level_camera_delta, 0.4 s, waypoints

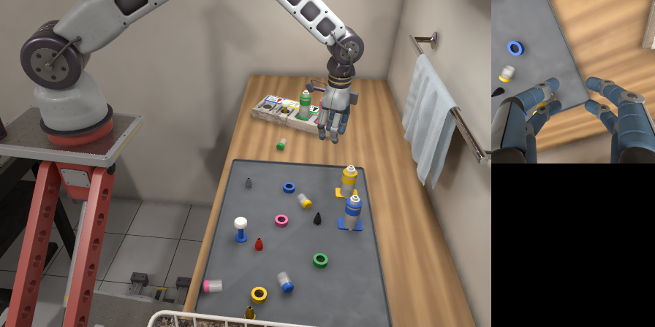R 236 600 934, 0 100 0, 49 0 87, 36, tips 19 -26 146, 18 26 146, -18 25 146, -18 -25 146. Base. Camera 739, -1 60 80, 100 1 0

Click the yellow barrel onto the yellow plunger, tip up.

R530512411500566500499i500500500m500500500r500500500 B500500500
